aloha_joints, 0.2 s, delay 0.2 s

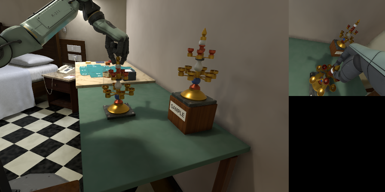R joints -42 -3 130 -30 -100 50, 441 212 245, 4 10 -99, 95 -31 0, 3, tips 14 40 148, 22 71 150, 8 54 75, -14 52 67. Torso joints 665. Base. Camera 493 -496 366, 9 93 -37, 100 -8 5
[-0.738, -0.059, 2.274, -0.515, -1.751, 0.878, 0.03, 0.014, 0.040, 0.148, 0.022, 0.071, 0.150, 0.008, 0.054, 0.075, -0.014, 0.052, 0.067, 0.665, 0.000, 0.000, 0.000]

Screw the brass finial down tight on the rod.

[-0.768, -0.042, 2.260, -0.572, -1.803, 0.963, 0.00, 0.026, 0.063, 0.140, 0.025, 0.049, 0.141, 0.008, 0.054, 0.076, -0.014, 0.052, 0.067, 0.665, 0.000, 0.000, 0.000]
